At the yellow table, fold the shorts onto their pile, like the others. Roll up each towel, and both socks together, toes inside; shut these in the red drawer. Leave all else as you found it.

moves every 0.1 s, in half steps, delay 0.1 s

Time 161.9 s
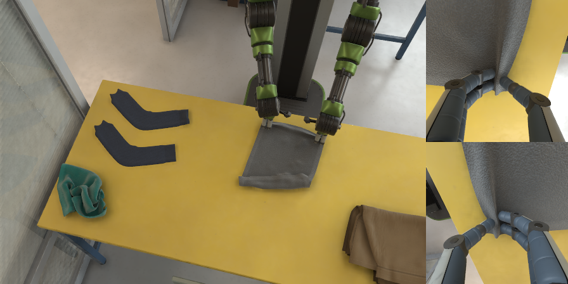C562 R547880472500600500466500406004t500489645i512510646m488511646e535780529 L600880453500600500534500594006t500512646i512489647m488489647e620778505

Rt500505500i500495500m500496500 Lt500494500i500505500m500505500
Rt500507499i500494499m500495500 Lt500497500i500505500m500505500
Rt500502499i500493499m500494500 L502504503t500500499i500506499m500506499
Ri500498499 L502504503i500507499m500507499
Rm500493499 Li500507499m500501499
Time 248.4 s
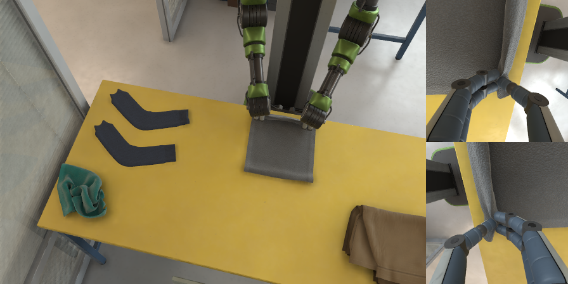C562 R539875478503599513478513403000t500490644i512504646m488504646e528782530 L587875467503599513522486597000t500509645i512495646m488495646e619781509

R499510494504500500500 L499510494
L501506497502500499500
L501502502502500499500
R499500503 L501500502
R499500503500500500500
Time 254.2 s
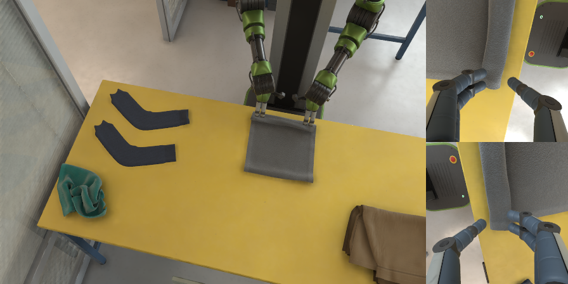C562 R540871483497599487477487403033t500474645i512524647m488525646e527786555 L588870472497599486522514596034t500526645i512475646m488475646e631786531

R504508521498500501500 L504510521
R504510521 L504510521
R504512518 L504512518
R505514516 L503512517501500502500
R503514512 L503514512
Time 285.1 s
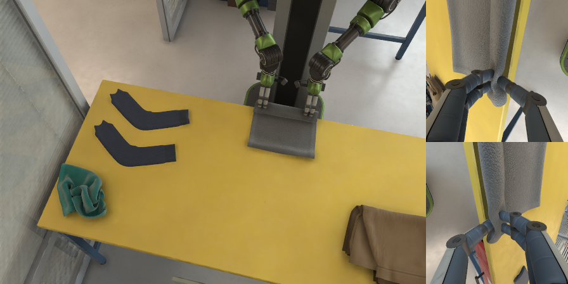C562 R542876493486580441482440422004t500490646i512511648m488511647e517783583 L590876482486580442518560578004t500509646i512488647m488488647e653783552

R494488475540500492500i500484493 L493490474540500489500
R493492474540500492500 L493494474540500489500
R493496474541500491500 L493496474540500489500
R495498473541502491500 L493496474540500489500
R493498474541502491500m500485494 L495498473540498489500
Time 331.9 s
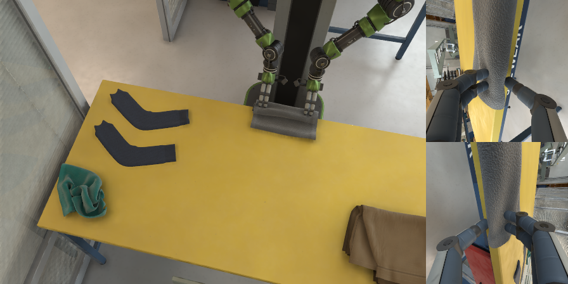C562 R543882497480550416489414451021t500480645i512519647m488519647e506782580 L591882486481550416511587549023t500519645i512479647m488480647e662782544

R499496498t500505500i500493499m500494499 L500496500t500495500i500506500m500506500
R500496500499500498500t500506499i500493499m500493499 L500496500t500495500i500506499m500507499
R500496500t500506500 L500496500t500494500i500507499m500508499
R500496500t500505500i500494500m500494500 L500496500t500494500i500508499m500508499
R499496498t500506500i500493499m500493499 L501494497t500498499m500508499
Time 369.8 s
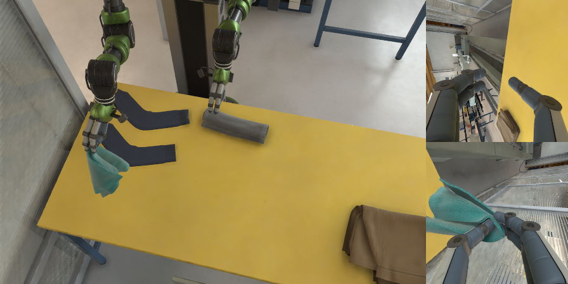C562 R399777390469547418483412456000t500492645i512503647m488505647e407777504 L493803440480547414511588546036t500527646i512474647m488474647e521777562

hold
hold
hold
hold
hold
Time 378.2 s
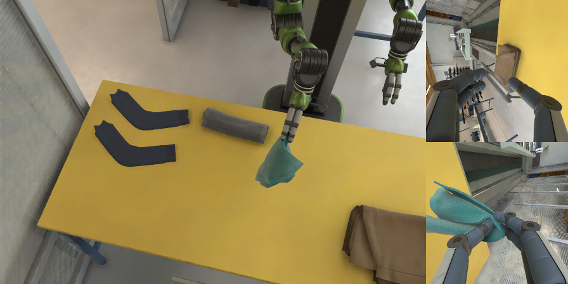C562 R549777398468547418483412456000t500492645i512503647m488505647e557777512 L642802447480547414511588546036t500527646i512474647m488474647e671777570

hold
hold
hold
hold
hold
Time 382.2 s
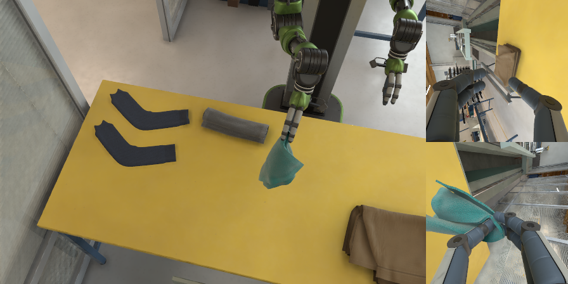C562 R549777398468547418483412456000t500492645i512503647m488505647e557777512 L642802447480547414511588546036t500527646i512474647m488474647e671777570

hold
hold
hold
hold
hold
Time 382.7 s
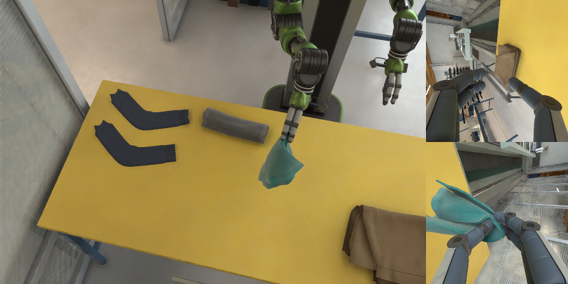C562 R549777398468547418483412456000t500492645i512503647m488505647e557777512 L642802447480547414511588546036t500527646i512474647m488474647e671777570

hold
hold
L501500494497500499500t500502500i500498500m500498500
R500498504 L501500487493500497500
L505500478490500495500
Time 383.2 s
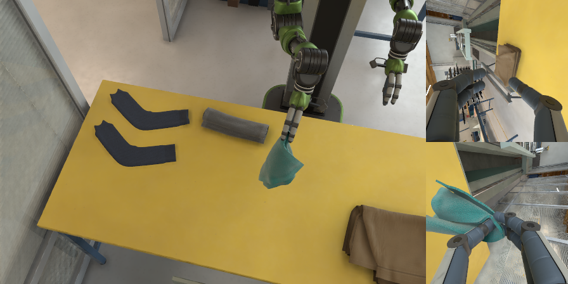C562 R549777398468547418483412456000t500492645i512503647m488505647e557777512 L643803447480546414511589545038t500528646i512473647m488473647e671777570

R501498506 L506498472487500494500
R501498509 L508498464484498493500
R501500509 L508498457483498492500
R502500511 L509496450479500489500
R502500511 L508494445475500487500
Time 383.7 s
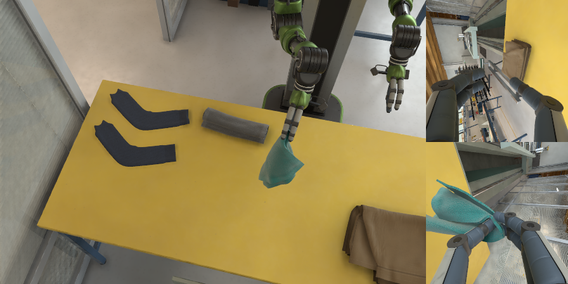C562 R549777399468547418483412456000t500492645i512503647m488505647e557777512 L644802439483538409515592536040t500529646i512472647m488472647e671778567

R502500511 L509492440472502485500
R503500512 L507490436470502483500
R503500512 L506488435468504482500
R502498515 L504486431467506481500
R501498513 L501484433466508479500
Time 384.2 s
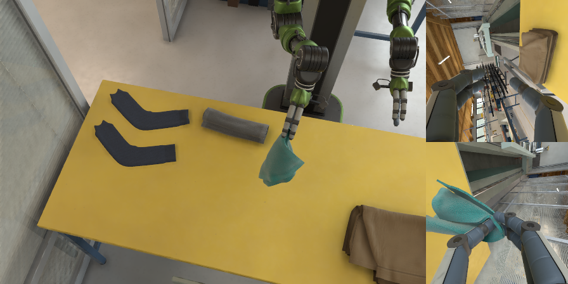C562 R550778401468547418483412456000t500492645i512503647m488505647e558778514 L646800425484521403527595516040t500529646i512472647m488472647e669781561

R501498513 L497482436467508478500
R503500512 L493482440467508478500
R504500514 L490482443467510478500
R502498515 L485480446466512476500
R502498515 L480480449468514475500
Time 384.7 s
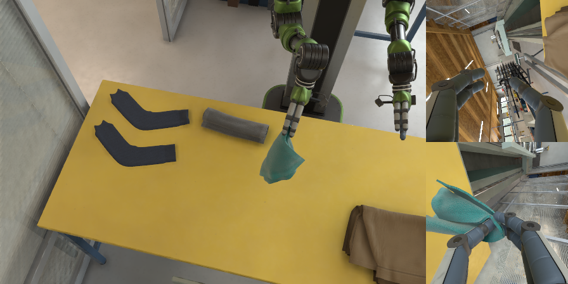C562 R550778403468547418483412456000t500492645i512503647m488505647e558779516 L645797412480501402542590492040t500529646i512472647m488472647e667783553

R502498515 L476480454468516475500
R502500515 L472482456469516477500
R501500513 L468484461471518476500
R501498513 L463486464471520476500
R503498512 L459488469472520475500
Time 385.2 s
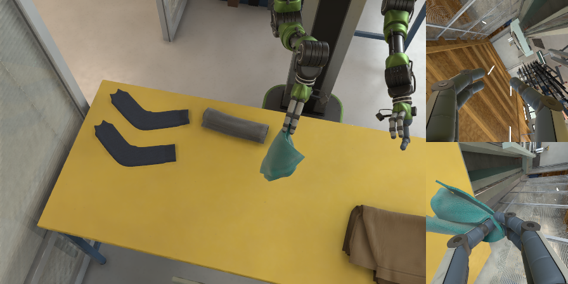C562 R551778405468547418483412456000t500492645i512503647m488505647e558780518 L640793401467484407555577467040t500529646i512472647m488472647e665785545

R504498514 L456490471472522475500
R502500515 L454494475472522475500
R502500515 L453496478475524475500
R502498515 L449500483475526475500
R502498515 L448502485475526475500
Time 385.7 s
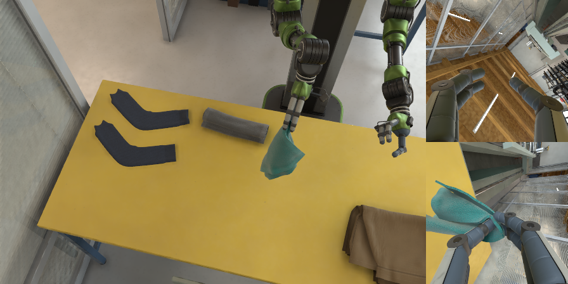C562 R551778408468547418483412456000t500492645i512503647m488505647e558781520 L629791395447474419560556443040t500529646i512472647m488472647e663786535

R502498515 L446506489477528474500
R502500515 L445508495478528476500
R502498515 L442512498478530476500
R501498513 L443516503480530475500
R501498513 L442520506481532477500
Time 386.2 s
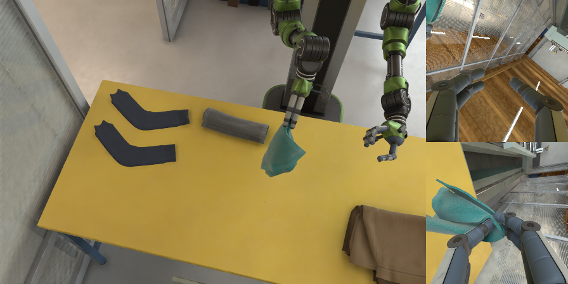C562 R552778410468547418483412456000t500492645i512503647m488505647e558781522 L618793393429473435555536425040t500529646i512472647m488472647e661787528

R501498513 L443524510482534476500
R502498515 L444528512483534477500
R502498515 L447530517483536477500
R502498515 L449534520485536476500
R502500515 L452534525486536478500
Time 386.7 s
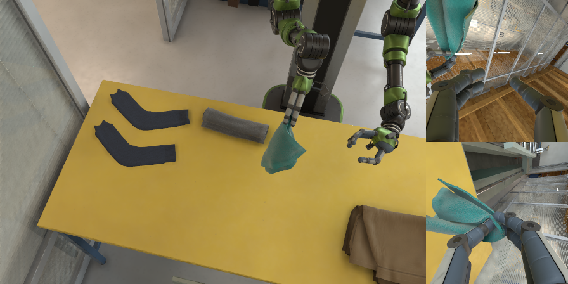C562 R552778413468547418483412456000t500492645i512503647m488505647e558782524 L606798395412480457540518410040t500529646i512472647m488472647e660786520

R502500515 L456536528487536480500
R501498513 L460536530488536481500
R501498513 L467534530489534483500
R500498512 L471532530492530484500
R502498511 L478528528493528485500
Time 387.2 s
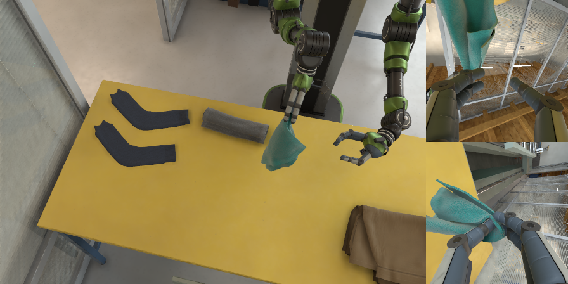C562 R553778415468547418483412456000t500492645i512503647m488505647e558782526 L597806401402491482517506402040t500529646i512472647m488472647e659785511

R501498509 L481526526494526487500
R501498509 L484522524495522489500
R501498509 L488518522496518490500
L491514520496516493500
R500498507 L495510515497512495500
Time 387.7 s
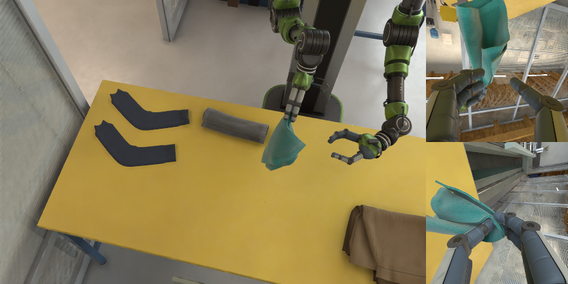C562 R553778416468547418483412456000t500492645i512503647m488505647e558783527 L593812407400499500500501400040t500529646i512472647m488472647e659784506

L496506509
hold
L499500503500502500500
L499498503
hold
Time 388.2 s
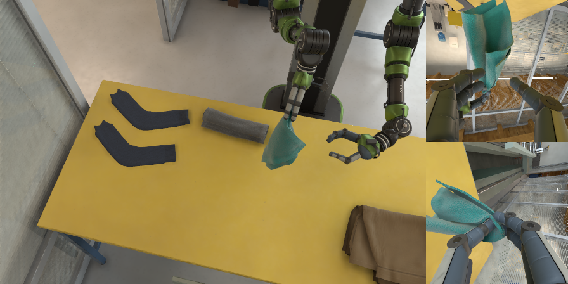C562 R553778417468547418483412456000t500492645i512503647m488505647e558783527 L593813408400500503497500400040t500529646i512472647m488472647e659784504

hold
hold
hold
hold
L499496503
R499500503
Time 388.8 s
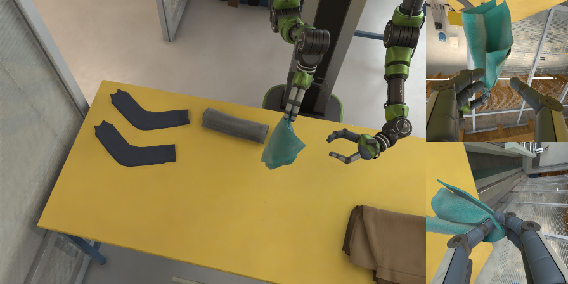C562 R553778417468547418483412456000t500492645i512503647m488505647e558783527 L593813408400500503497500400040t500529646i512472647m488472647e659784504

hold
hold
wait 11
L493498504500496500500t500494500i500506500m500506500
L485496507500490500500
L474492512500482500500t500499500i500501500m500501500
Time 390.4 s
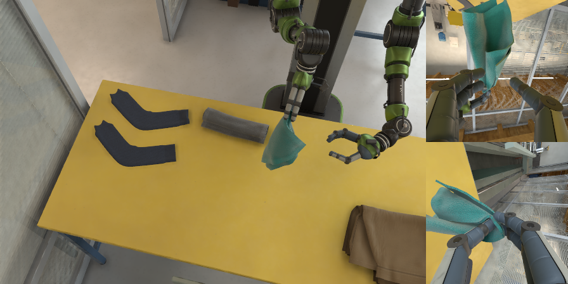C562 R553778417468547418483412456000t500492645i512503647m488505647e558783527 L592813408400500503497500400038t500528646i512473647m488473647e659784505

L464488513500478500500t500494499i500505499m500505499
L457488515500476500500t500498500i500501500m500502500
L454488513500476500500
R499498503 L454492513500478500500t500501500
L454494510500482500500
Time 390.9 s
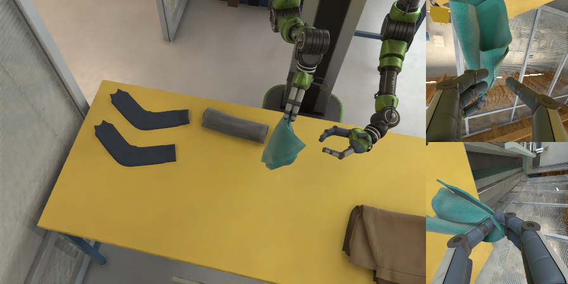C562 R553778417468547418483412456000t500492645i512503647m488505647e558783527 L584811409401500487513500401027t500523646i512478647m488478647e658786515

L455496507500488500500
L454496505500492500500
L453498501
L453498497
L455498493
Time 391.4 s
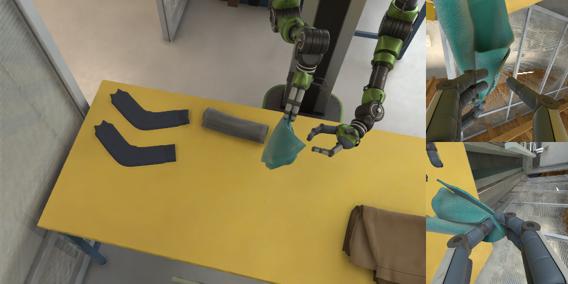C562 R553778417468547418483412456000t500492645i512503647m488505647e558783527 L574810410402500479521501402028t500523645i512478647m488478647e656786515

L458498489
L464498492
L474498493
L485498495
hold
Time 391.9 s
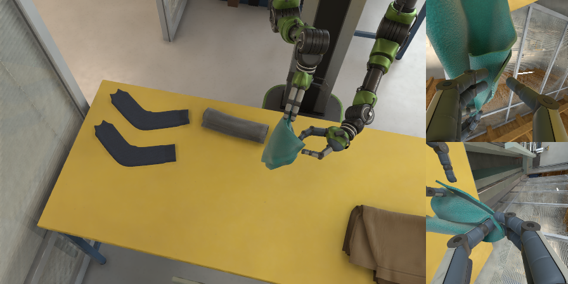C562 R552778417468547418483412456000t500492645i512503647m488505647e558783527 L567810407402500479521501402028t500523645i512478647m488478647e653785511

L498498501
hold
hold
hold
hold
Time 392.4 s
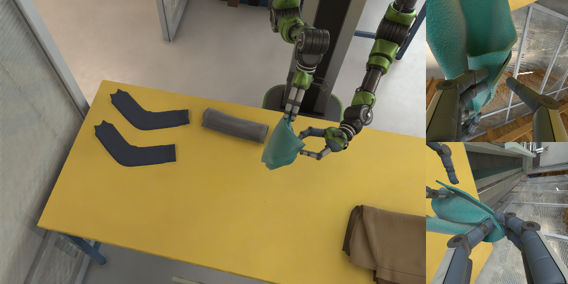C562 R553778417468547418483412456000t500492645i512503647m488505647e558783527 L566810407402500479521501402028t500523645i512478647m488478647e653785511

hold
hold
Lt500495500i500506500m500506500
hold
Lt500495500i500506500m500506500
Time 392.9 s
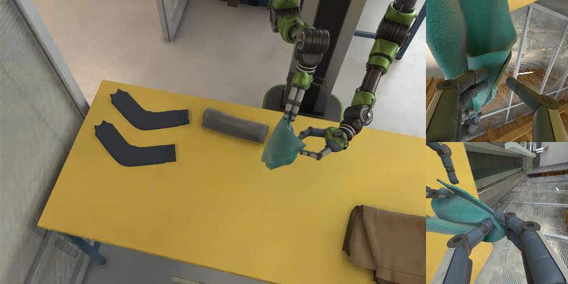C562 R553778417468547418483412456000t500492645i512503647m488505647e558783527 L566810407402500479521501402026t500522645i512479647m488479647e653785511

Lt500495500i500506500m500506500
Lt500495500i500506500m500506500
Lt500495500i500506500m500506500
Lt500495500i500506500m500506500
Lt500495500i500506500m500506500
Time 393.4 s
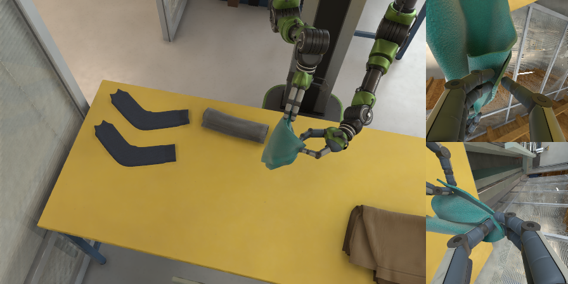C562 R553778417468547418483412456000t500492645i512503647m488505647e558783527 L566810407402500479521501402009t500514645i512488647m488488647e653785511

Lt500495500i500506500m500506500
Lt500495500i500506499m500506499
Lt500495500i500506499m500507499
Lt500494499i500506499
Lt500492496i500507497m500508497
Lt500483491i500514493m500514493
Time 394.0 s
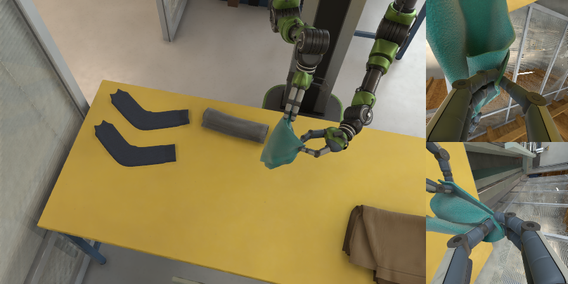C562 R553778417468547418483412456000t500492645i512503647m488505647e558783527 L566810407402500479521501402000t500510647i512495648m488494648e653785511

Lt500476487i500519490m500520490
Lt500476487i500519490m500520490
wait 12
Rt500520489i500485492m500483491
Rt500507495i500498497m500496496
Rt500489499i500516500m500514499
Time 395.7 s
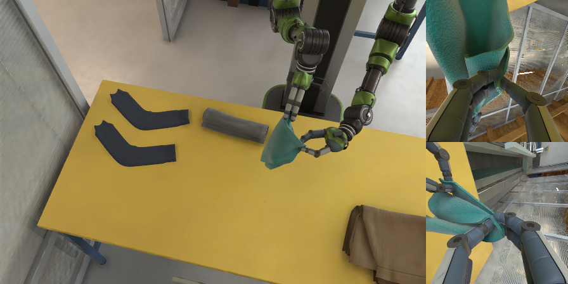C562 R553778417468547418483412456000t500492645i512503647m488505647e558783527 L566810407402500479521501402000t500508646i512496647m488496647e653785511

Rt500480500i500524500m500522499
Rt500478501i500525500m500523499
Ri500515500m500515500
Rt500495500i500506500m500506500
Rm500500501
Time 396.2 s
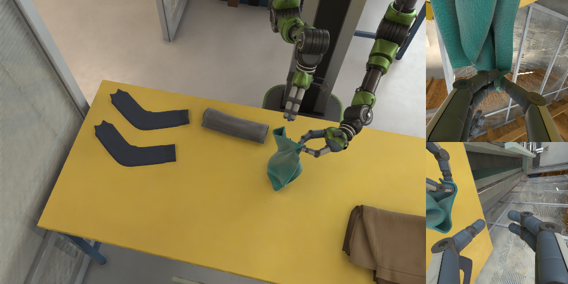C562 R553778417468547418483412456040t500471645i512527646m488528646e558783527 L566810407402500479521501402000t500508646i512496647m488496648e653785511

Rt500501500
Rm500499500
R500500504 L501496502
R499502510 L503492498501498502500
R496504517 L505488492501496502500
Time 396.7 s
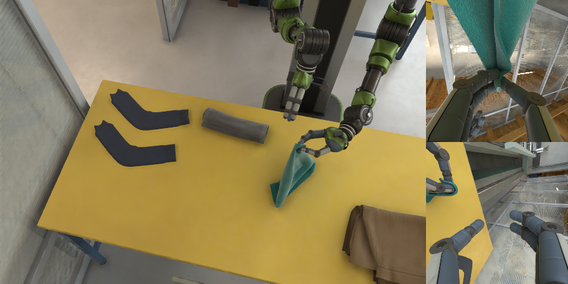C562 R553778417468547418483412456041t500470645i512528646m488528647e558783527 L566810407402500479521501402000t500508646i512496647m488496648e653785511

R494508525498498501500 L507484489502494503500
R491510531 L508482483503492505500
R491514539496498500500 L509478480504490507500
R490514544496498500500 L511472476505488508500
R489518550496496500500 L515470474508486509500
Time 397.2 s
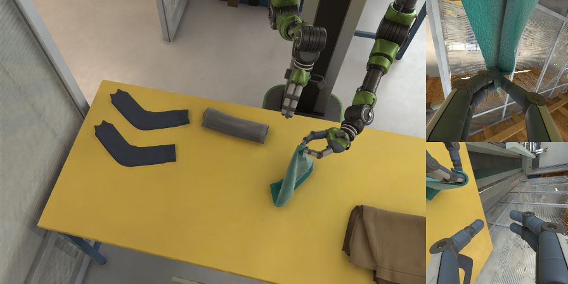C562 R551780422469546417484411457041t500470645i512528646m488528646e556785535 L568807403403498474526504403000t500508646i512496647m488496648e653785510

R489516554497496502500 L516466473508486509500
R490516559497496502500 L520464471509484511500
R490516559497496502500 L522460467510482512500
R489516554496494500500 L524458466513482513500
R490514544496494500500 L527456464514482515500
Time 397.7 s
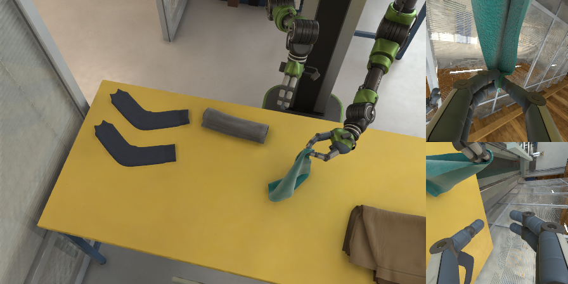C562 R549783432471543415486410459041t500470645i512528646m488528646e555786547 L571801397407493465534511407000t500508646i512496647m488496647e653785510

R491514531496494500500 L530454465515480516500
R494512520496494500500 L531454464515480516500
R496512512496494500500 L531454466516480518500
R498512508497494499500 L532454468516482518500
R499512506496494498500 L531456471516482518500
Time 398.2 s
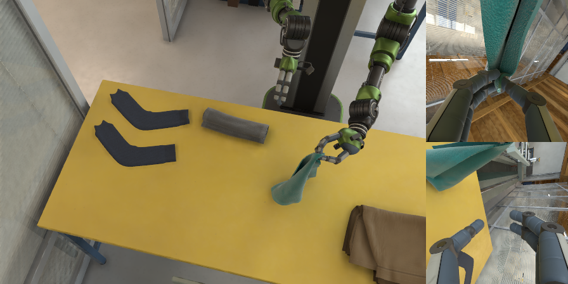C562 R547786438475541412488409461041t500470645i512528646m488528646e554787557 L577792389414487451545525414000t500508646i512496647m488496647e653784510

R501512506495492496500 L532458475516482518500
R504512507496492493500 L531460478516484518500
R506512506496492493500 L530462481518484517500
R508512505496492493500 L529462482519486519500
R510514505495492492500 L527464483519486519500
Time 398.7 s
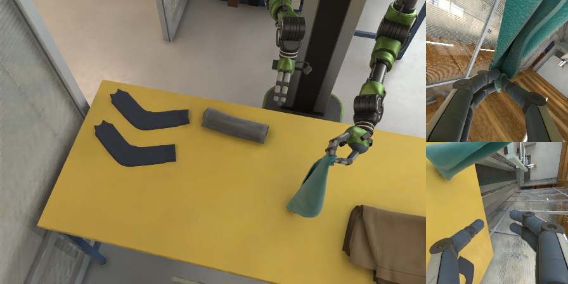C562 R547789439481539410487408463041t500470645i512528646m488528646e554786562 L584784383422483439550541424000t500508646i512496647m488496647e653784510

R513514506496490490500 L526468486519488519500
R513514506495490489500 L526468488519488519500
R515514505497490488500 L524470492519490519500
R517516504496490486500 L522470493519490519500
R518514503497490483500 L521470496519490519500
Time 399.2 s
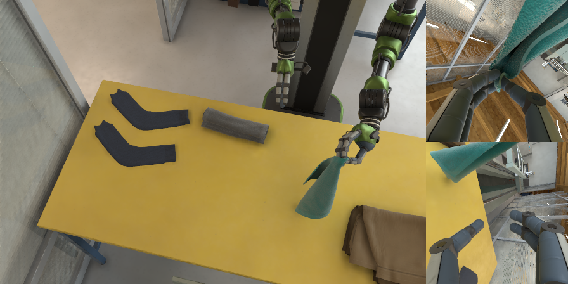C562 R550792440489537408483408465041t500470645i512528646m488528646e554786566 L589777380431482430550558435000t500508646i512497647m488496647e653784509

R519516504497492483500 L519472497518492517500
R519516504496492482500 L519474500519492519500
R522516505496492482500 L517474504521494518500
R522516505496492479500 L515476505521494518500
R522518505498492478500 L514476508520496516500
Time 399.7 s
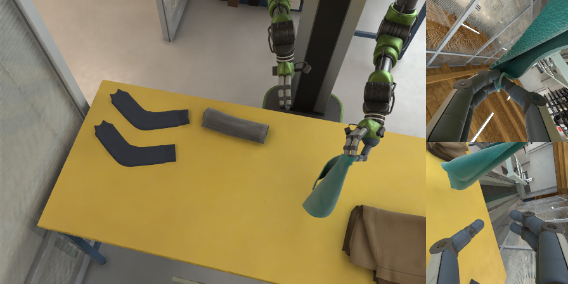C562 R554796440500536407474410466041t500470645i512528646m488528646e555786568 L593772379438483424545572447000t500508646i512497647m488496647e653784509

R522518505497492476500 L513476509520496516500
R522520505497492476500 L511478510520498516500
R523520507497494473500 L509476514520498516500
R523520507498494471500 L507478515520500516500
R523522507498494471500 L506478517520500516500
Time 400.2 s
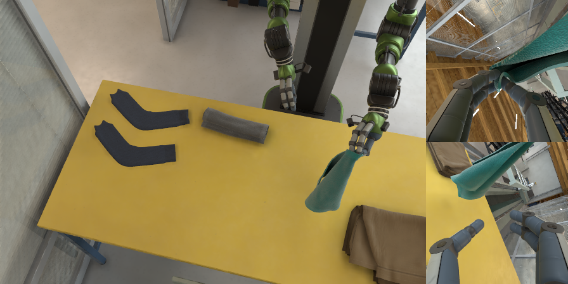C562 R559800441511533406460415465041t500470645i512528646m488528646e556785571 L596767380441487420536584460000t500508646i512497647m488496647e653784509

R523522507499496468500 L506478520520500516500
R521522508499498468500 L504480521520502516500
R519524507499498465500 L502480522520502513500
R519524507499498465500 L502480525520502513500
R517526508500500462500 L498480527520504513500
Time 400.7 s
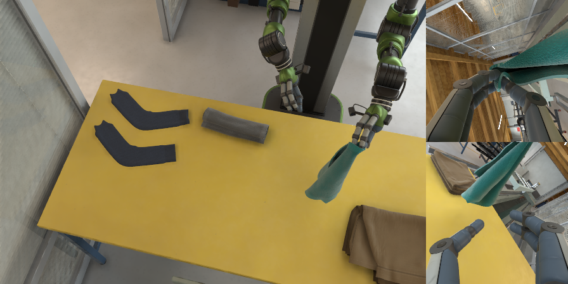C562 R564805442521529407441428464041t500470645i512528646m488528646e558785572 L597763384442493419525593474000t500508646i512497647m488497647e654784508

R514526508500502462500 L498480530520504513500
R511528510502504461500 L497480533519506512500
R506530510502504458500 L496480535519506512500
R505532511502506458500 L496480535518508510500
R502532511501508457500 L496480535518508510500
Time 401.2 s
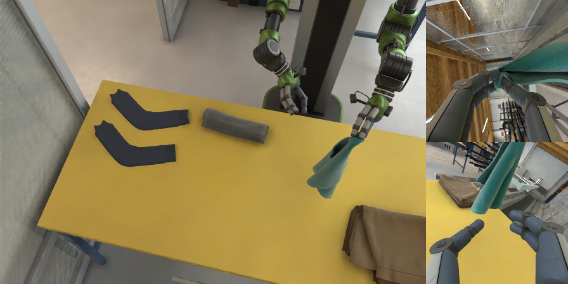C562 R566811443526524407424445465041t500470645i512528646m488528646e559785573 L596760390441498420517598485000t500508646i512497647m488497647e654784508

R499532510502510458500 L496482535517508508500
R496532512503510460500 L496482535514508508500
R493532511504510462500 L496484535514508508500
R490530511504512465500 L495484534513506506500
R490528511503512467500 L496486531512506504500
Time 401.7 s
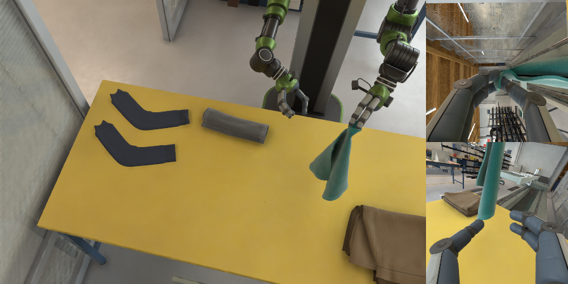C562 R566817445527518405409471469041t500470645i512528646m488528646e560784573 L595756397436504423510599496000t500508646i512497647m488497647e654784508

R489526512502512470500 L496488528509506504500
R489526512503510475500 L497490525509506504500
R489524509502508477500 L498490523508506505500
R491520508503508482500 L498492520507504503500
R493516507502508485500 L499494517506504501500
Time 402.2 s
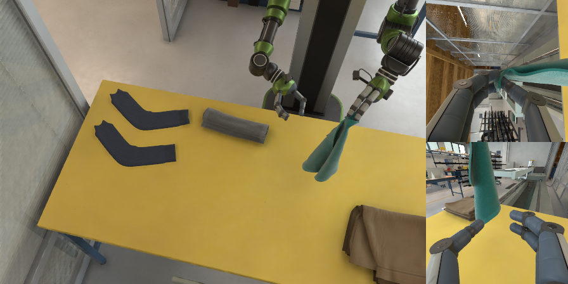C562 R563824447522515404403493476041t500470645i512528646m488528646e561784573 L594754403433508426507600504000t500508646i512497647m488497647e654784508

R493512507501506487500 L500494514
hold
hold
hold
hold
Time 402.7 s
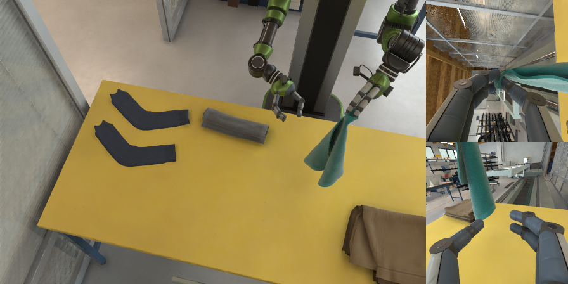C562 R562826447520515403402500480041t500470645i512528646m488528646e561784573 L593753404432509427506600506000t500508646i512497647m488497647e654784508

hold
hold
R503500501 L503500501
hold
hold
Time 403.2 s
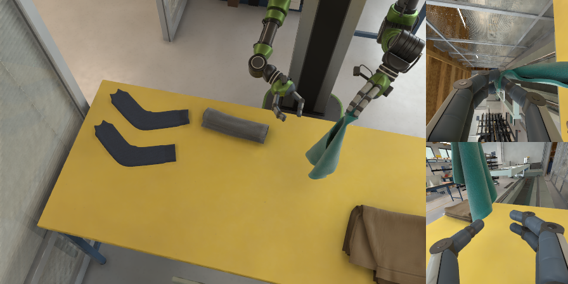C562 R562826447520515403402500480041t500470645i512528646m488528646e561784573 L593753404432509427506600506000t500508646i512497647m488497647e654784508

hold
hold
hold
hold
hold
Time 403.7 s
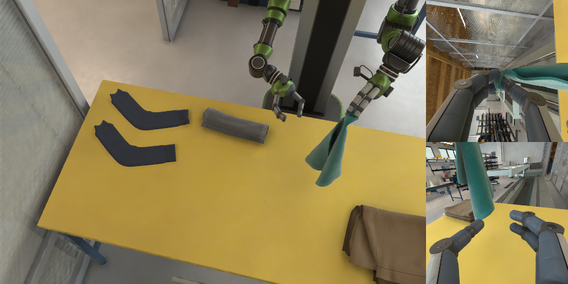C562 R562826447520515403402500479041t500470645i512528646m488528646e561784573 L594754404432509427506600506000t500508646i512497647m488497647e654784508

hold
hold
hold
hold
hold
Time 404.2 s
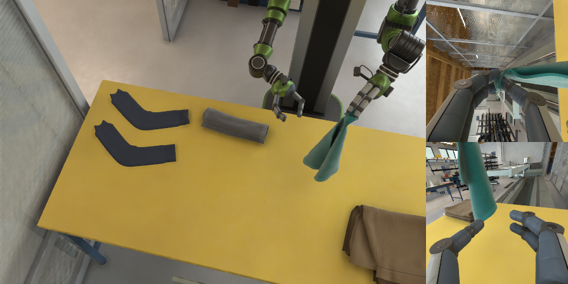C562 R562826447520515403402500479041t500470645i512528646m488528646e561784573 L594754404432509427506600506000t500508646i512497647m488497647e654784508

hold
hold
hold
hold
hold
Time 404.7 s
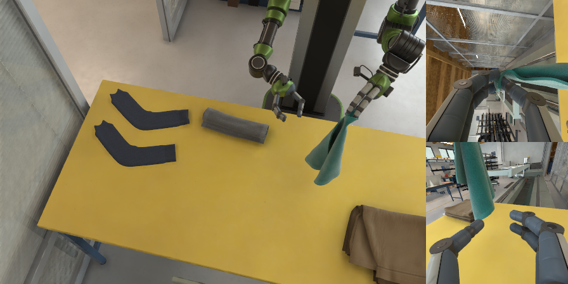C562 R562826447520515403402500479041t500470645i512528646m488528646e561784573 L594754404432509427506600506000t500508646i512497647m488497647e654784508

hold
hold
hold
hold
hold
